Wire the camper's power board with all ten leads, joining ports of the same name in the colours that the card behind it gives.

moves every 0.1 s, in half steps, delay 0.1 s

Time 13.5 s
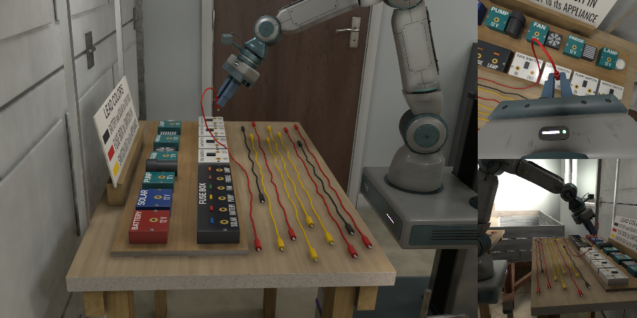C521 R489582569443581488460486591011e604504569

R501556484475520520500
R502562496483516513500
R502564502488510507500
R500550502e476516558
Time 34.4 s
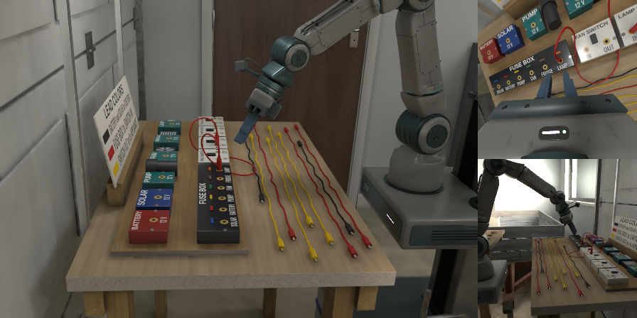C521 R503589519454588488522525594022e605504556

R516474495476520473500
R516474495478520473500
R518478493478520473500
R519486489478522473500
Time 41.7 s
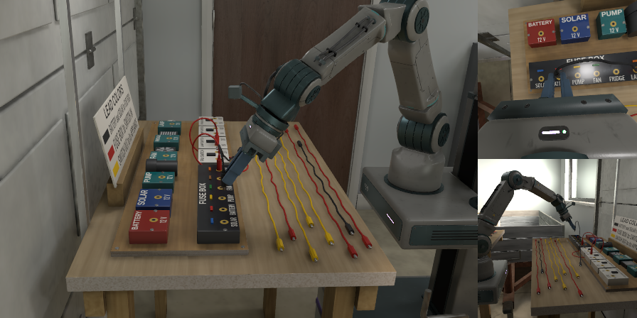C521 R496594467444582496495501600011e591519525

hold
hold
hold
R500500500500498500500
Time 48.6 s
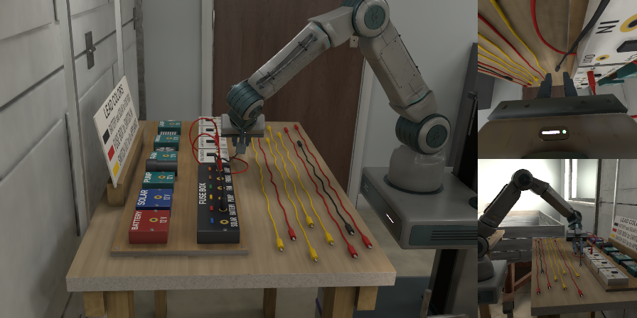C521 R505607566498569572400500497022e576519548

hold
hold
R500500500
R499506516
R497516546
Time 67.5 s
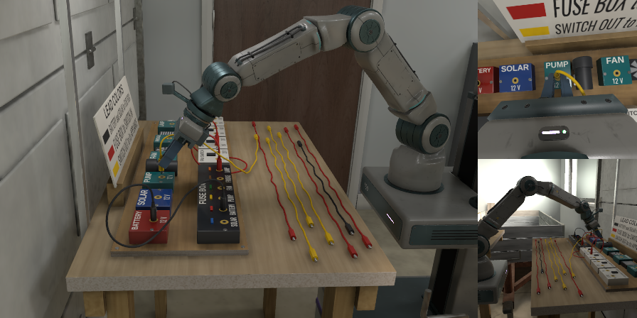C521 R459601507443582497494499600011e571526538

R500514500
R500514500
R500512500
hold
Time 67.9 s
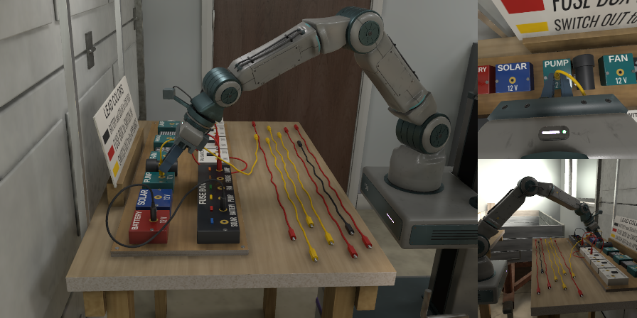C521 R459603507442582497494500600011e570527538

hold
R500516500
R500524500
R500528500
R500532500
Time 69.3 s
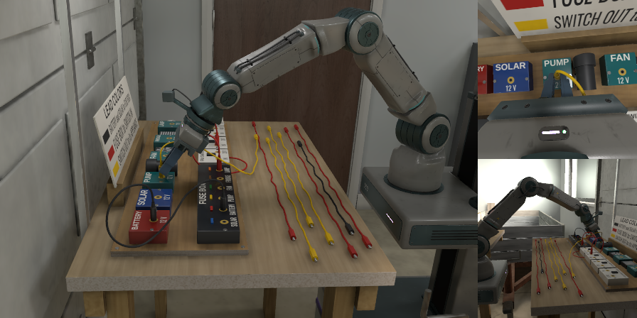C521 R459605507443582497494499600011e570527537

hold
hold
hold
hold
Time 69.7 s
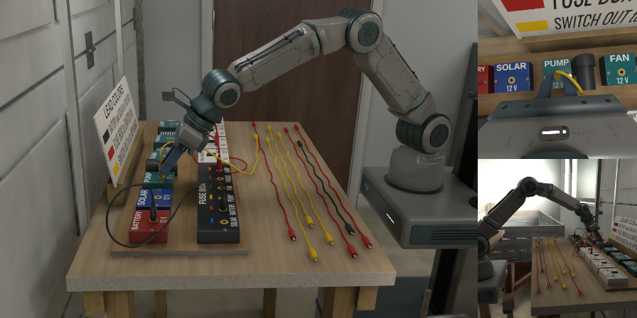C521 R459604507443582497494499600022e570527537

hold
R520472507
R539444512502498498500
R549432521509490491500
R544444527519482483500
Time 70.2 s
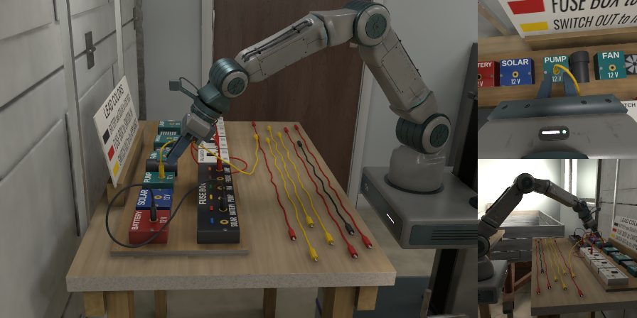C521 R464597508444582497492498600022e574523539

R538448534523478478500
R539450540525476478500
R539458548525476478500
R542466553525478478500
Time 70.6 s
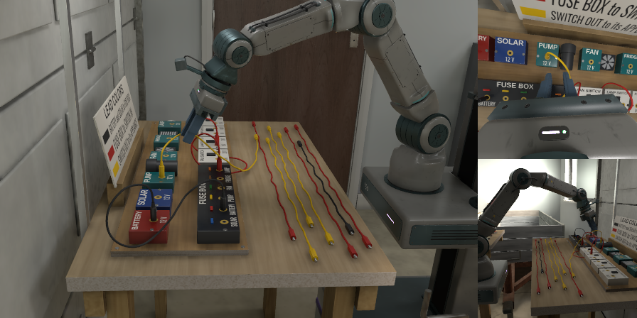C521 R473586516456590504475484596022e578518545

R540474560523478478500
R538482562523478478500
R536490564525478478500
R538496564525478478500
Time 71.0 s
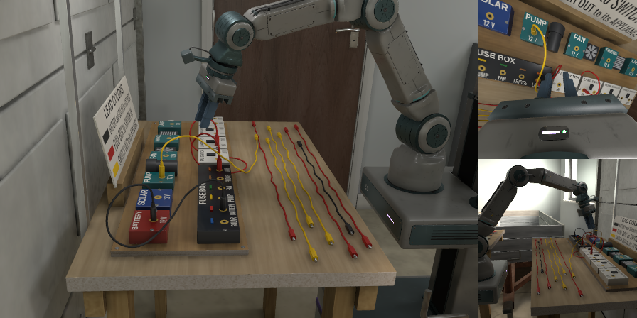C521 R480582527468594512460475588022e581515549

R536502566525478478500
R535502570525478480500
R534504568525478480500
R534504568525478478500
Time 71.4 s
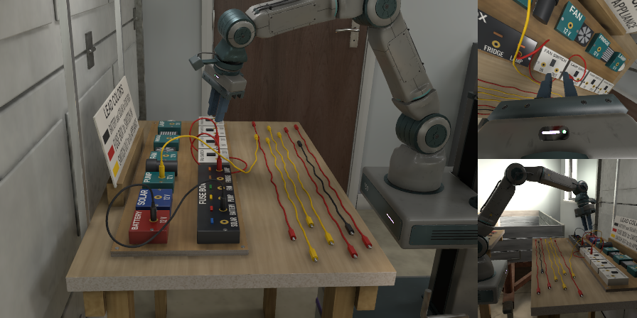C521 R489581542480594526440467573022e583514552

R534506568525478478500
R534506568525478478500
R534506568523478478500
R534506568523478478500
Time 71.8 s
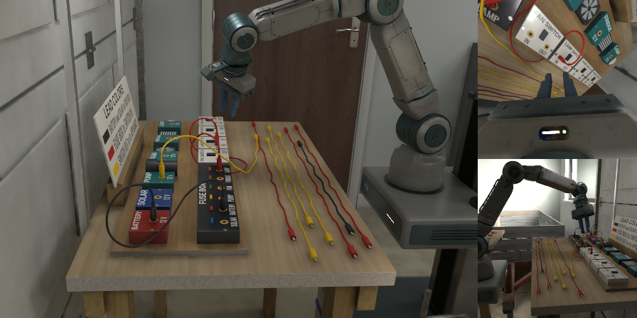C521 R496583556489591540424466556022e585512554

R534508568525476480500
R534510566525476480500
R532516566525478478500
R532522564525478478500
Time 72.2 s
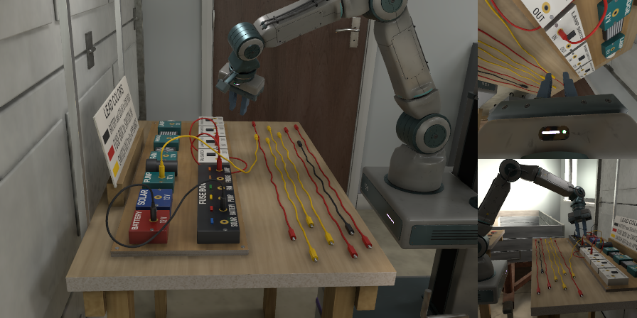C521 R503585570495584554412471537022e588510556

R534528562525478478500
R534532558525478480500
R532538556525478480500
R529544552525478478500
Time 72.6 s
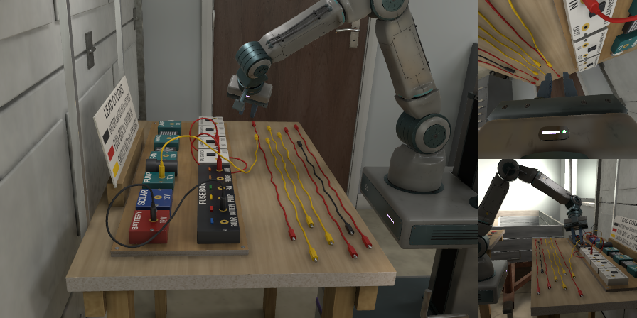C521 R510591583497574568404480517022e589510557

R527550550523478478500
R527552546523478480500
R527554544521480483500
R525552540517484485500
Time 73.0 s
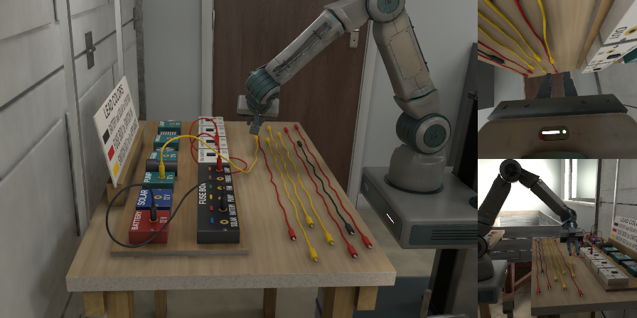C521 R516601593496562579400494499022e587511557

R516532525509492491500
R507510510
R500500500500500500500
hold
R498502504
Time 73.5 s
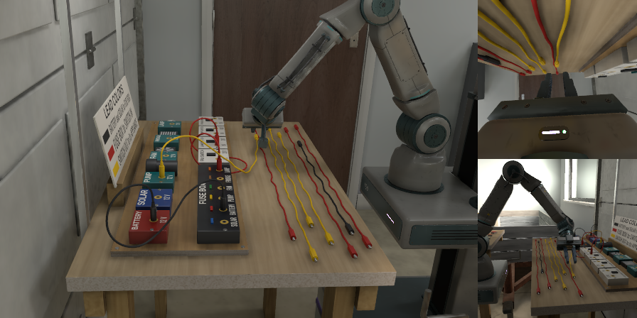C521 R519607598495557582400500494022e584512556

R496512526500502500500
R491522549
R491530553502504500500
R494532538
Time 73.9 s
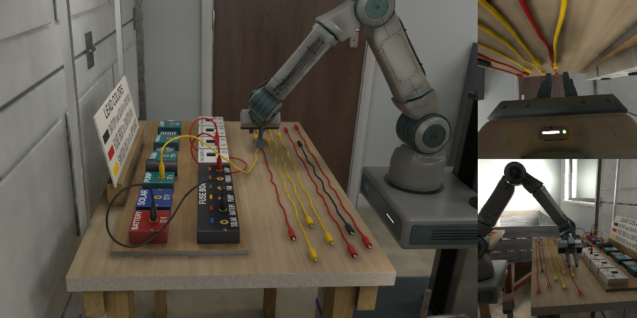C521 R518609603496557582400500495022e582514558

R497532522
R501526512
R500516504
R500510500
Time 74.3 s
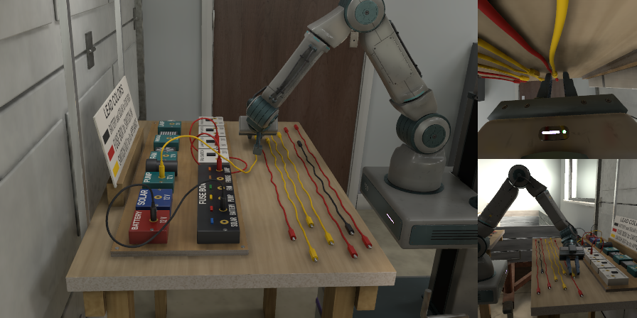C521 R517616608497556583400500496022e577517559

R500510500498500500478
hold
hold
R496508500
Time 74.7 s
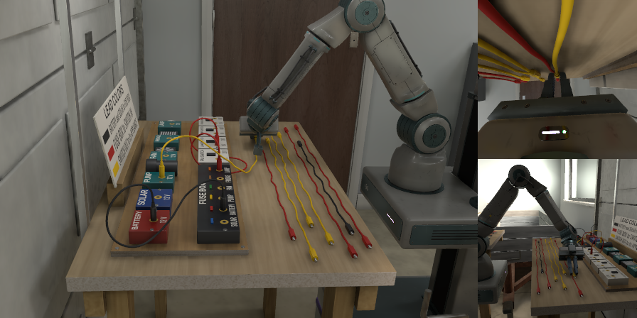C521 R517616609497556583400500497011e576517558

hold
hold
hold
R492486501492504507500
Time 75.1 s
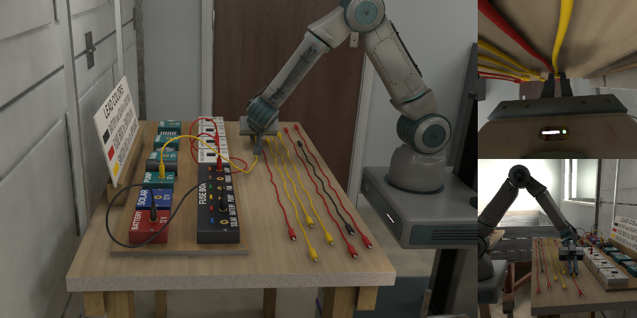C521 R517616609497556583400500497011e576517558

R490464499487510511500
R490452499481516517500
R488452497479520519500
R484454497477522520500
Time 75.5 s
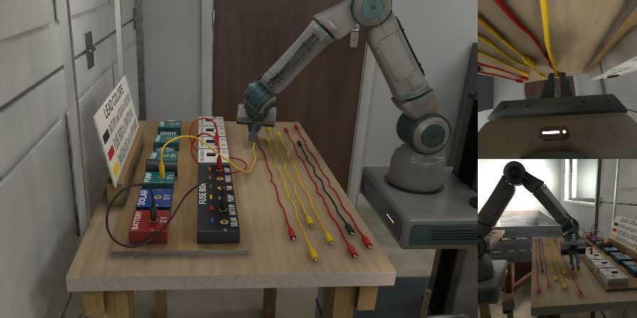C521 R516609608498564577401491505011e581514561

R484456497475522520500
R484456497475522522500
R484456497477522522500
R484458497477522522500
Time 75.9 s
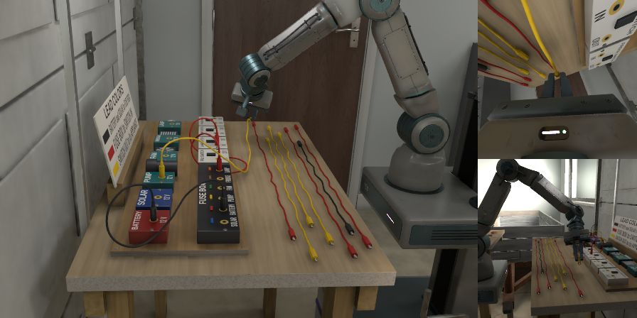C521 R512599608499576565405479524011e587510564

R484458497475522522500
R482458497475522522500
R482458497477522522500
R480462497477522522500
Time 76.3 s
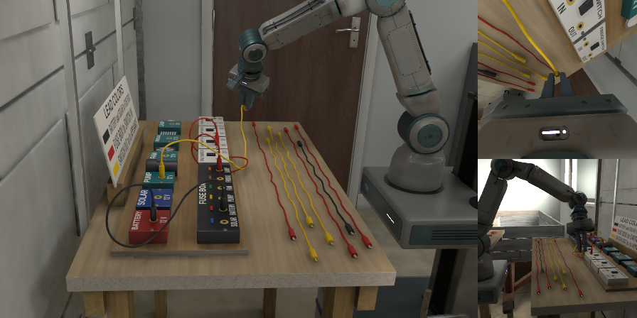C521 R509591607496586551415470542011e592508567

R478462497477522522500
R476464496475522520500
R474468494475522520500
R472472494477520522500
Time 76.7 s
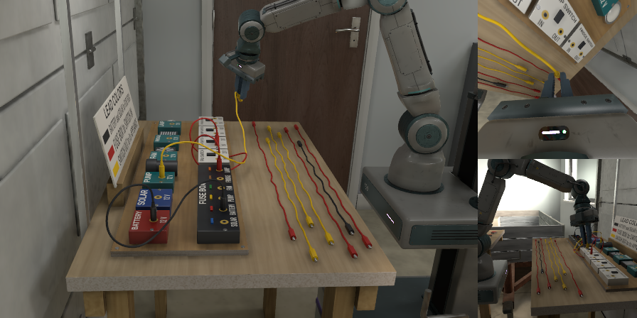C521 R504583606489592537428467561011e594507570

R469476492477522522500
R469480490475522522500
R465486492475522522500
R465492492477522522500
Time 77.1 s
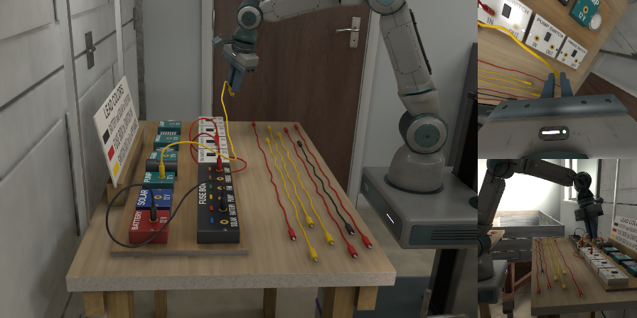C521 R498578605479595524444469576011e594507572

R467498490477522522500
R469506492477522522500
R472514494475522522500
R476522496475522522500
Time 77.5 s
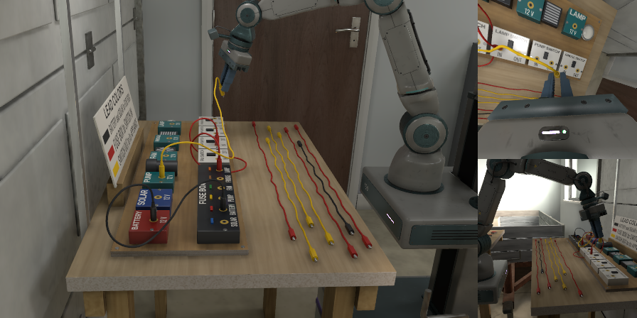C521 R491578603467594512461475589011e594508574

R482528497477522522500
R488532499477522522500
R492536501475522520500
R498538504475522520500
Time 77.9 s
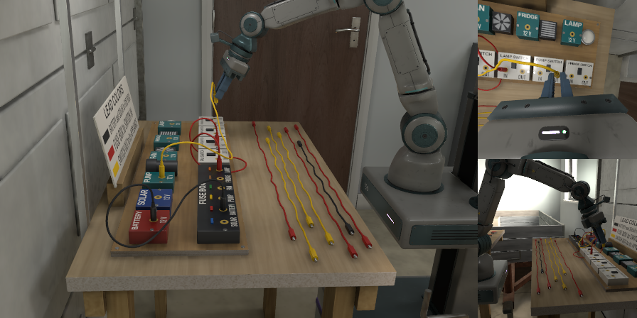C521 R488585602454589503479486597011e594507576

R502540506477520520500
R504550504485514515500
R502556504493508509500
R500540502496504504500
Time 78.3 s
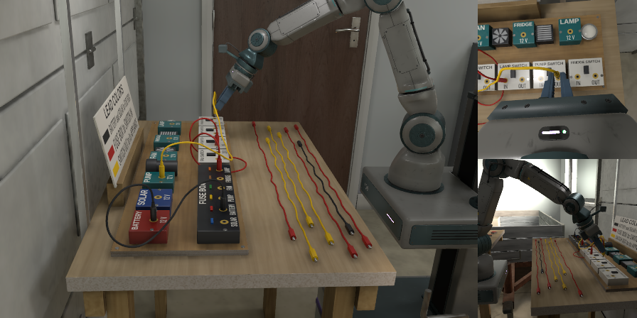C521 R488594603444583497492498600011e596507579

hold
R502500500500500500500
hold
R500502500
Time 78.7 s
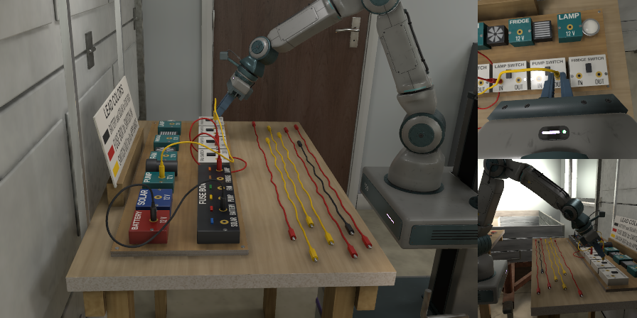C521 R488598603443582497493499600011e594508581

R502512500
R502524498
R502524498
R500518500
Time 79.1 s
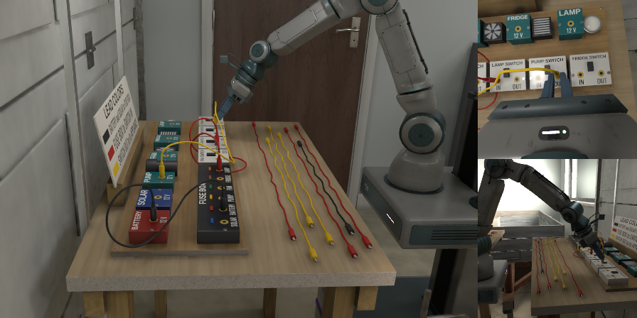C521 R488601603443582497493499600011e594509582

R500514500
R500514500
R500512500
hold
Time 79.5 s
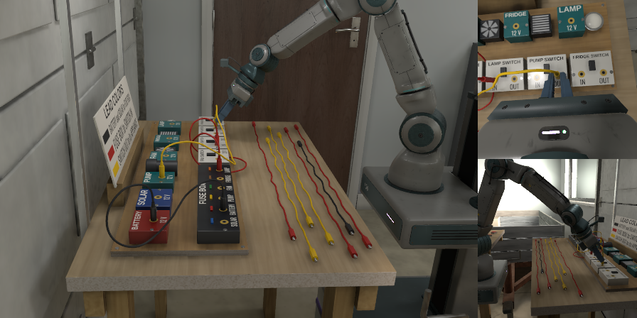C521 R488603603442582497493499600011e593509583

hold
R500516500
R500522500
R502526500
R502530500
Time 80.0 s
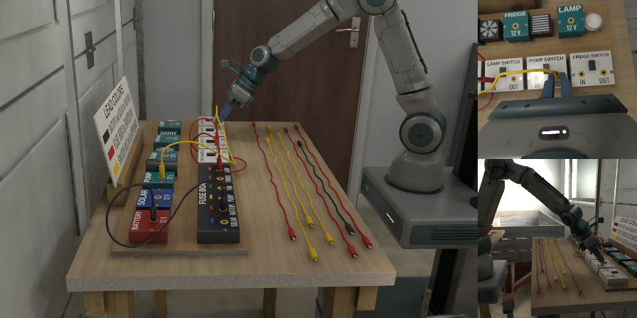C521 R488603603442581497493499600011e593509583

hold
R502522498
hold
hold
R502510498
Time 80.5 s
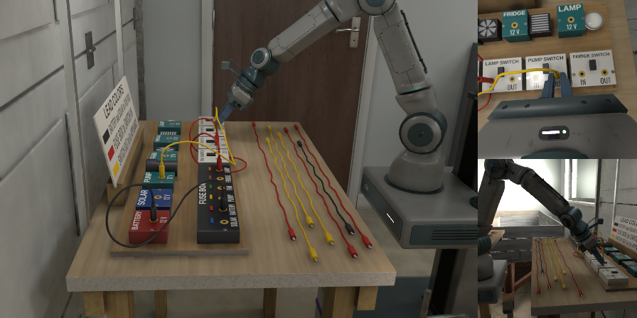C521 R488604603441581497493498600011e592510584

R502500498
R502498498
hold
hold
